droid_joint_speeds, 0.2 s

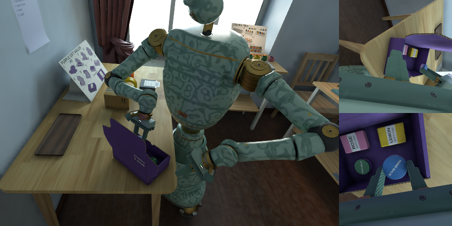R joints 51 32 -77 125 78 -123 127, 365 -97 839, 26 0 -97, -3 -100 -1, 42. L joints 81 67 -109 124 57 -24 87, 428 173 886, 40 -61 -69, -3 -76 65, 0. Torso joints 325. Base. Camera 842 350 1516, -67 -42 -61, -59 80 11

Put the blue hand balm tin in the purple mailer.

[-0.37, -0.04, -0.09, -0.43, -0.83, 0.61, -0.51, 0.70, 0.00, 0.00, 0.00, 0.00, 0.00, 0.00, 0.00, 1.00, 0.000, 0.000, 0.000, 0.00]
